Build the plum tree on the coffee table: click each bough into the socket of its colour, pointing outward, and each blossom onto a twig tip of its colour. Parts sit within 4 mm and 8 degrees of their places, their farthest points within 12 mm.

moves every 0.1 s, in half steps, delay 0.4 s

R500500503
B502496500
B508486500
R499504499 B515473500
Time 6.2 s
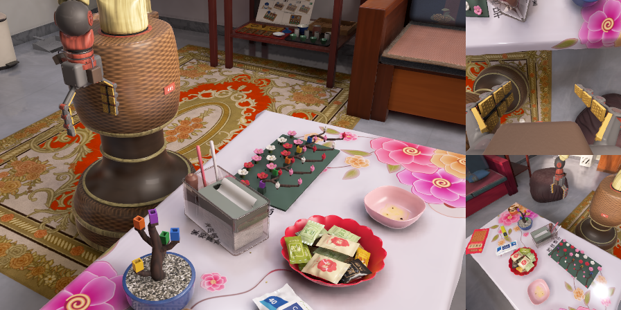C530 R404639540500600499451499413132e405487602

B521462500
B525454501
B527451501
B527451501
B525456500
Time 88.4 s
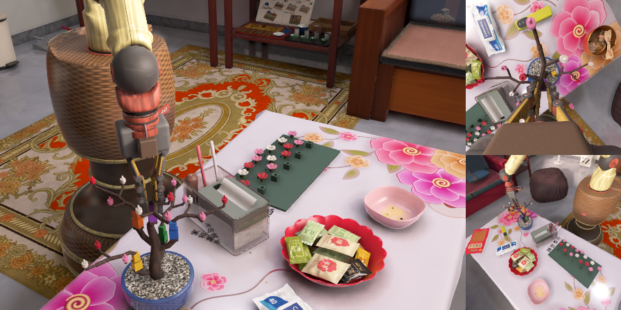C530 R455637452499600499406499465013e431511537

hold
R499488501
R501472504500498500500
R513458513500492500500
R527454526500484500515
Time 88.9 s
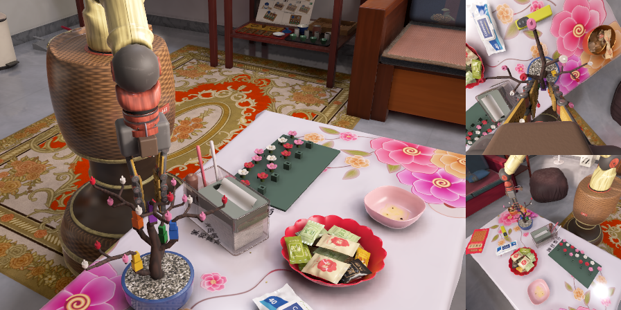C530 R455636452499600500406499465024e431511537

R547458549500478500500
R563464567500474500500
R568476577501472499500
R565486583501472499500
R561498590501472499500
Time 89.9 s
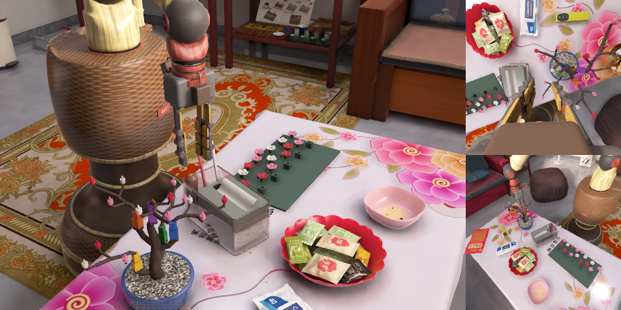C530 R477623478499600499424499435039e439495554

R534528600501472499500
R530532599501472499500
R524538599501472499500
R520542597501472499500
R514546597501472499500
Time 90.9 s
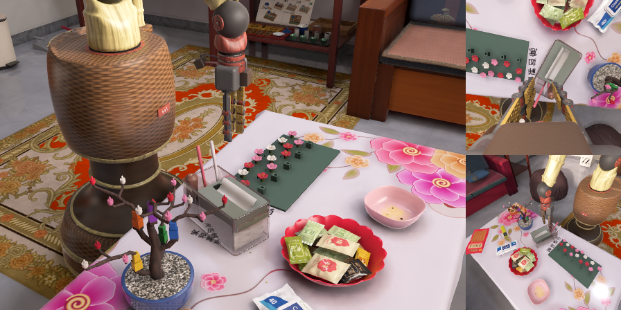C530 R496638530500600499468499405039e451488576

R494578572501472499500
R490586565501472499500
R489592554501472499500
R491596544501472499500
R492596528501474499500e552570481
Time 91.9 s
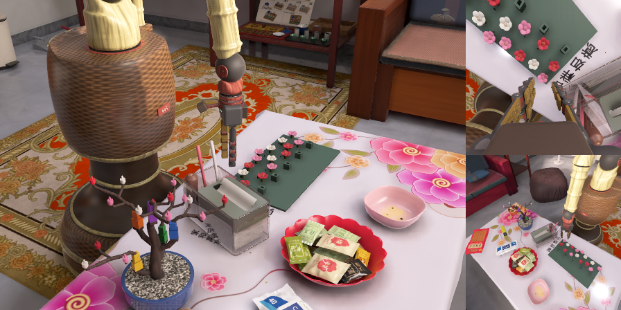C530 R495681565499600500520500402039e473511580

hold
hold
hold
hold
hold
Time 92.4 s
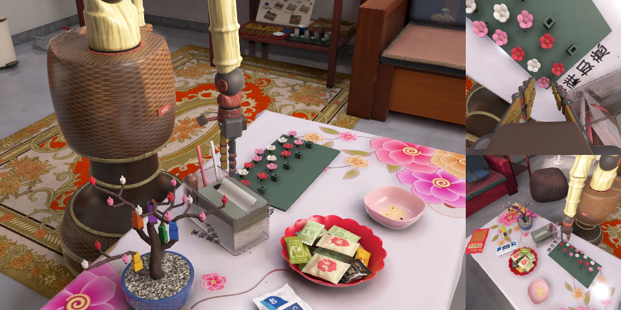C530 R495689566500600500524500403039e477520578

R497502497
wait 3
R500508500
R499516499
R497526500
R497530500
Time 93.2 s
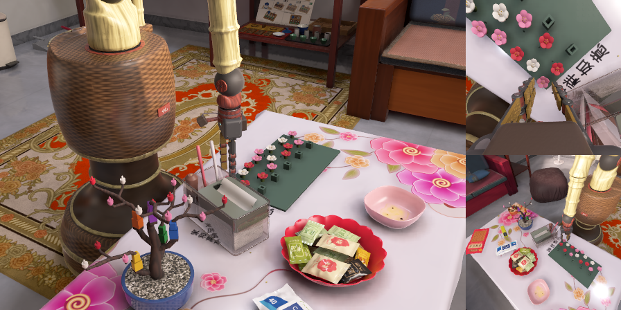C530 R495689565500600500524500403039e477520578

R497526500
R500518500
R500510500
hold
hold
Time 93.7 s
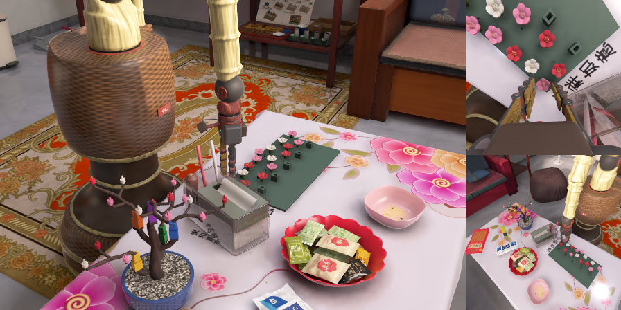C530 R495695565500600500524500403039e479524576

R497500500500500500485
hold
hold
R500502500
hold
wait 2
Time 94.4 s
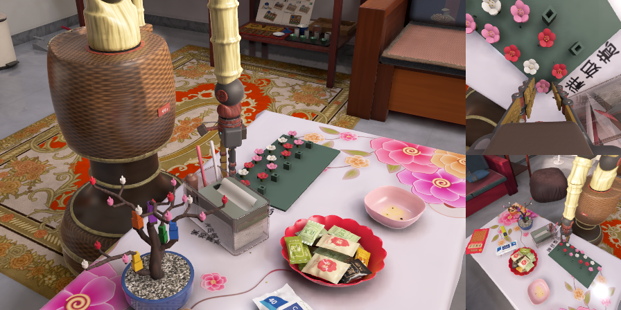C530 R495696565500600500524500403039e479526576

hold
R499488501500500500495
R500468500
R499442499
R500420497
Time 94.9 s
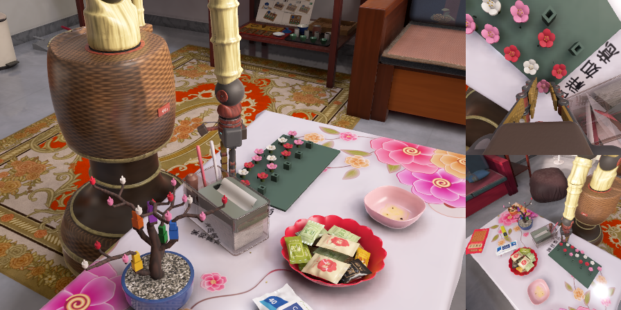C530 R495696565500600500524500403027e479526576

R499402496
R496394490
R493392485
R491394477
R488396469
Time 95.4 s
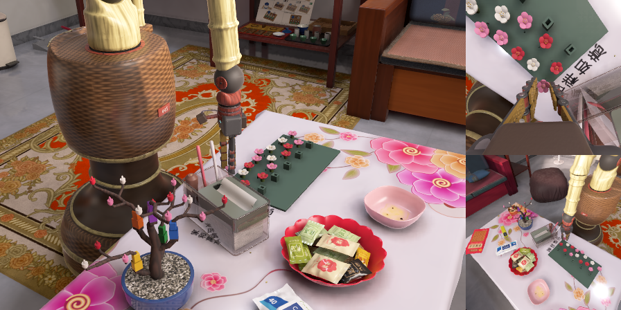C530 R495685565500600499524499403026e475515579

R487398462501500501500
R481400454
R478404448
R475412440
R472418431
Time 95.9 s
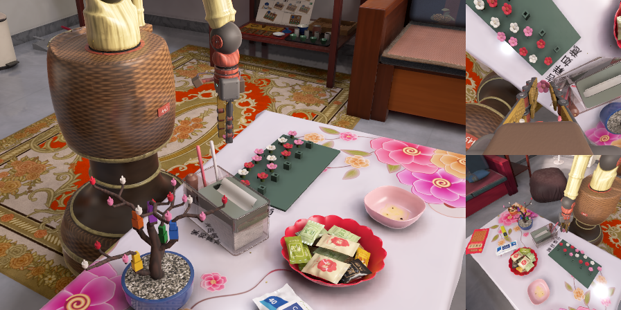C530 R493655560500600499524499403026e459492585

R469424423500500500500
R468430418
R465438413
R463446409
R460456406
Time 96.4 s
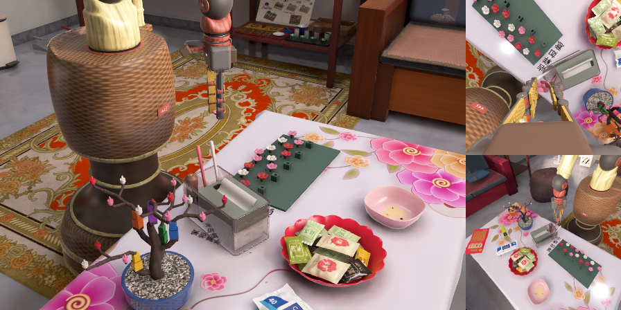C530 R487630546500600500524500403026e443478589

R459464402
R459470399
R456478399
R458484397
R458492397
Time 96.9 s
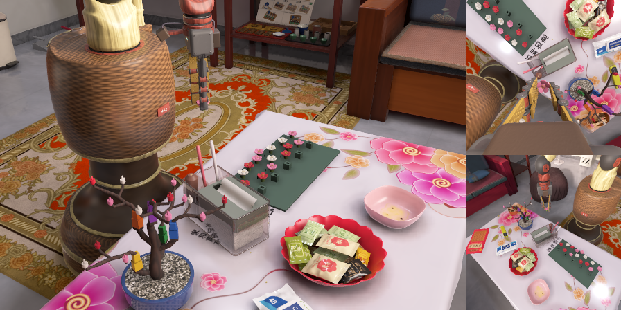C530 R477613522501600500523500403026e434474584

R458498397
R456504399
R456510399
R458516400
R458522403
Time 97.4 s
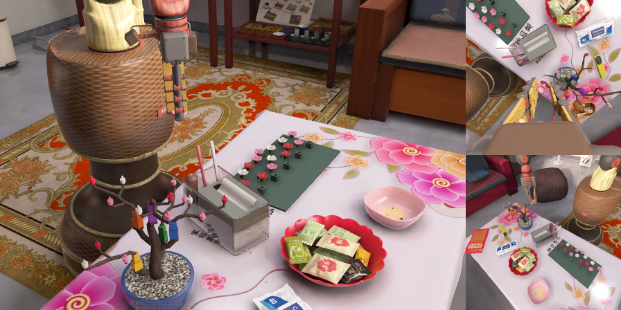C530 R466607494500600500523500403026e430479571

R458526403499500499500
R460534403
R460538406497500500500
R462544413
R466546423
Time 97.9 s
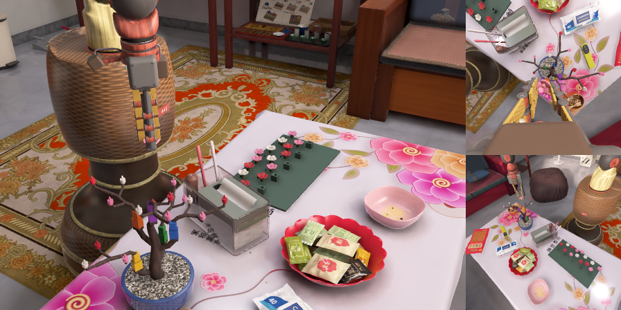C530 R454610466500600501523501403026e427490553

R477550447
R488554472
R497568492
R499578501
R500570506
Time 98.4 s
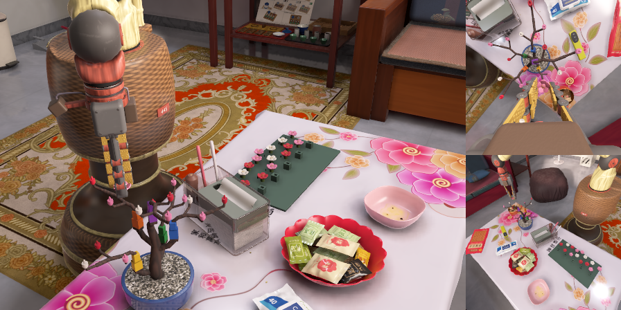C530 R443620441500600501523501403026e424509534

R500546503
R500520503
R500508503
R500502503
hold
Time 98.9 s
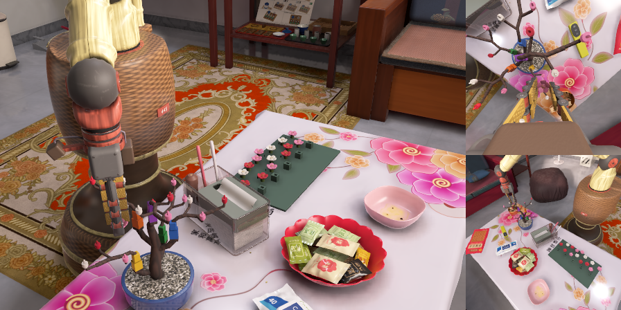C530 R442638437500600500523501403026e424521528

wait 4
R499498504
hold
hold
hold
R500500503
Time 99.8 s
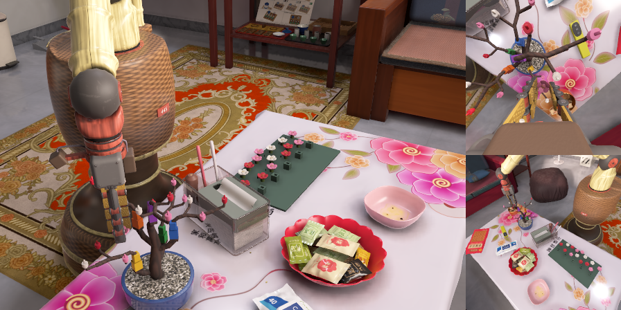C530 R442641437500600500523500403026e424523527

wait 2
R499514504
R499528504
R499542504
R500544503
R500538503
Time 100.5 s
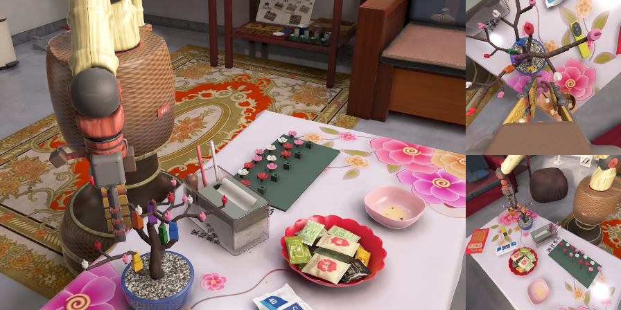C530 R442641437500600500523500403026e424522528

R500528503
R500522503
R499524504
R499522507
R497524509
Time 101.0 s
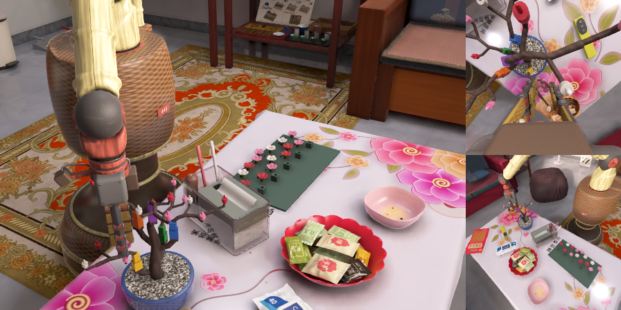C530 R442651438500600500523500403026e425528525

R497526509
hold
R499520507
R499512507
R500504506
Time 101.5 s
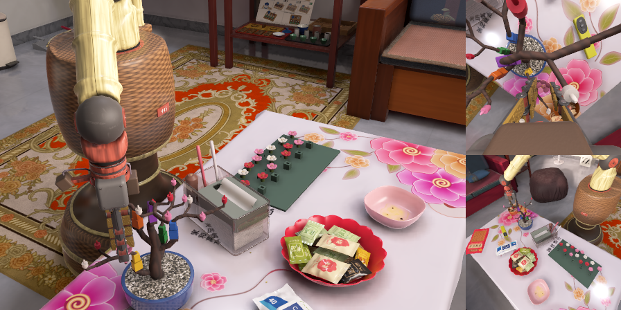C530 R442653437500600499523499403028e425530525

R499498504
R499496504
hold
hold
hold
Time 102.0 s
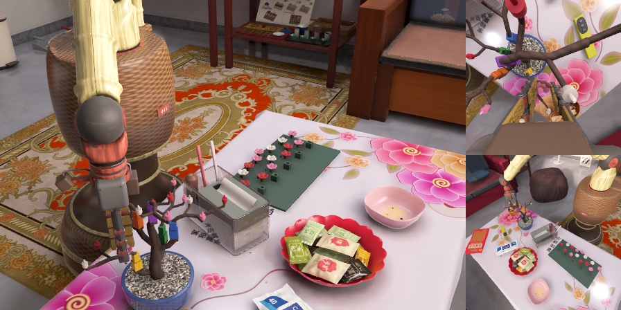C530 R442653437500600500523500403029e425530525

hold
R500496503500500500510
R500496503500500500509
hold
R500496500
hold
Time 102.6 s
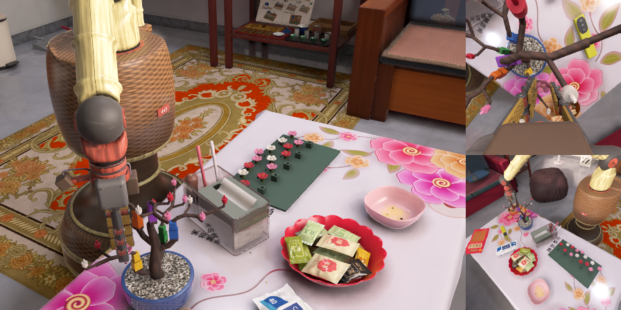C530 R442653438500600499523499403029e425529525

hold
hold
hold
R499494504
R499480504
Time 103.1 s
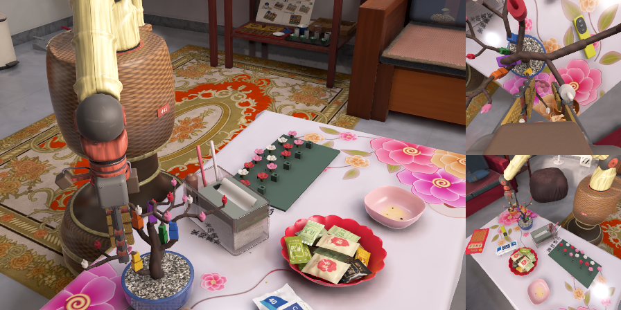C530 R442652437500600499523499403038e425529525

R499458501
R500436500
R500420503
R500408503
R504412510503502500500
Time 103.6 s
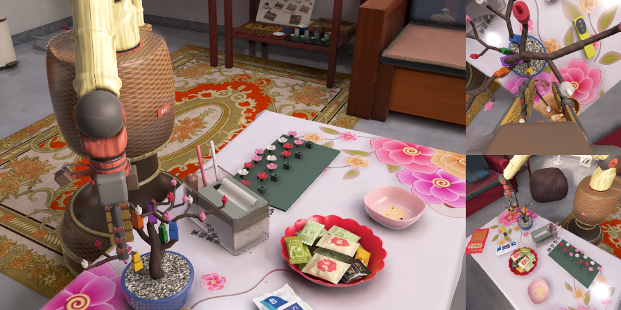C530 R442650438500600499523499403038e425528526

R512426525503506500500
R525444549500508500500
R538454573500510500500
R545466588501510501500
R545482594501512501500
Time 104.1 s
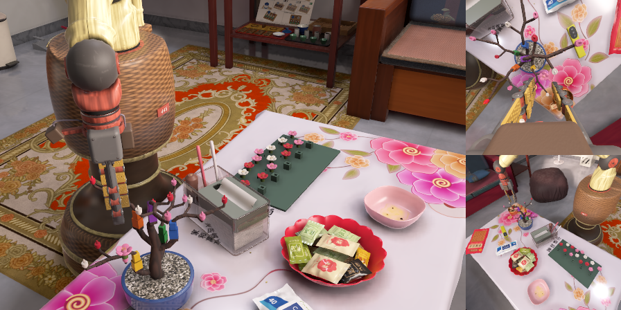C530 R442627439500600500522500402038e424515531

R548494597501512499500
R548500597501512499500
R548504597501512501500
R548510597501510501500
R548516594501510499500
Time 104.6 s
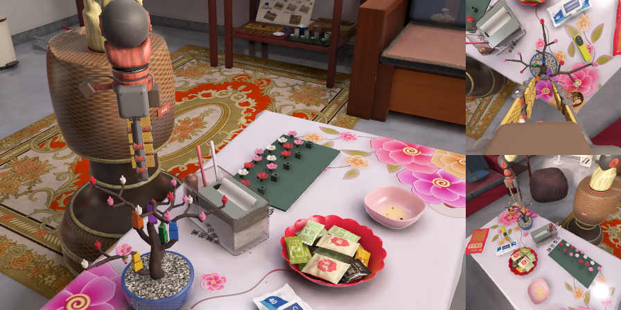C530 R454618460500600499512499401038e428498545

R547520596501512499500
R547524596503512500500
R545528594503512500500
R545532591501512499500
R547536590501510499500
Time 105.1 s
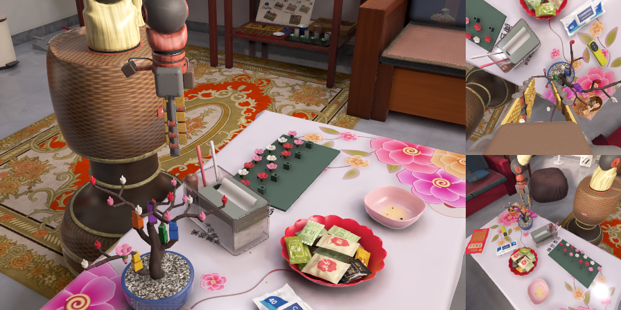C530 R467621486500600499502499400038e433488560

R544540590500510500500
R542542589500512500500
R544546587501512499500
R544550584501510499500
R539558583501510499500
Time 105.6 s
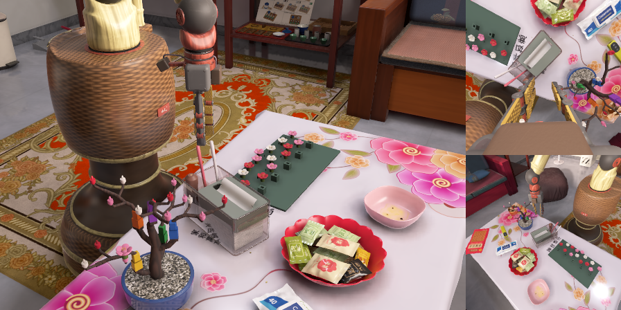C530 R480629511500600499491499400038e440485570

R538562579501512499500
R535566576501512499500
R536570572500512500500
R532578567500512500500
R531582560501510499500
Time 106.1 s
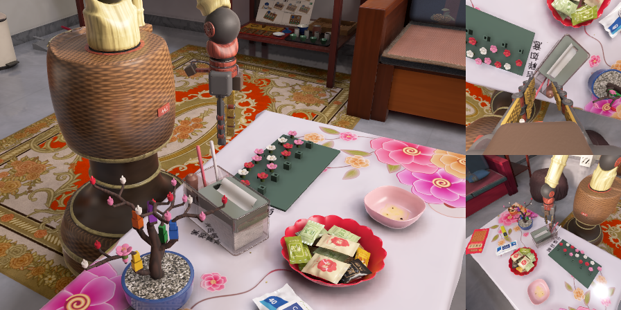C530 R492643533500600499480499402038e450489576

R525588555501510499500
R522594544500512497500
R515596534500510497500
R510592521500510497500
R504578513501508499500
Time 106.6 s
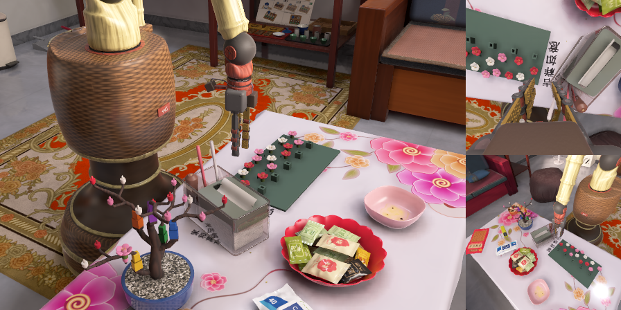C530 R502664552499600500469500405038e465500579

R499554504
R499530499499502499500
R499514499
hold
hold
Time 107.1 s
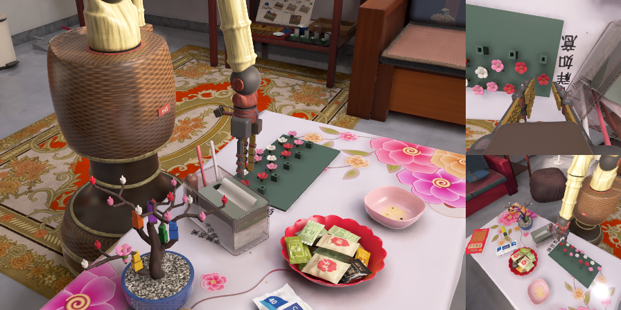C530 R505687559499600500461500408038e478519577

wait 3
R497502497
hold
R499502499
hold
hold
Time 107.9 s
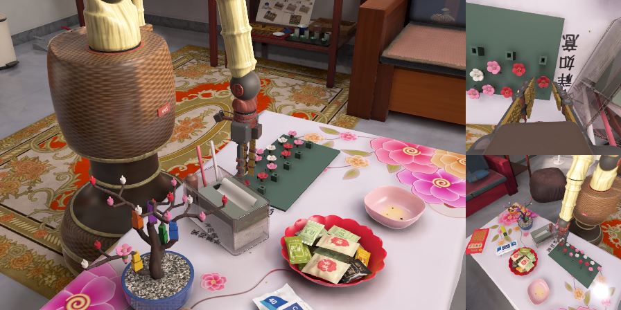C530 R505689559500600500460500408038e479522576

R500508500
R500516500
R500524500
R501528499
R500526500
R499520501
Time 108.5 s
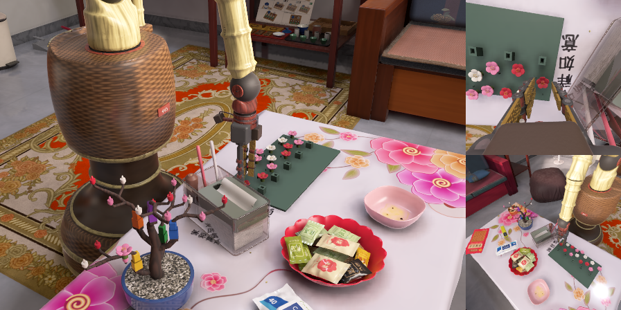C530 R505691558500600500460500408038e479523576

hold
hold
R497500500500502500485
R497502500
hold
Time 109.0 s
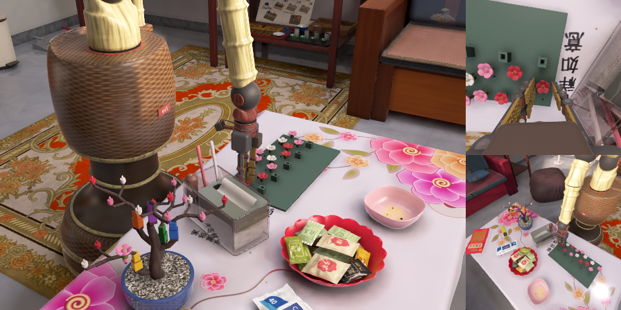C530 R506696558500600500460500408038e481529575

hold
hold
hold
hold
hold
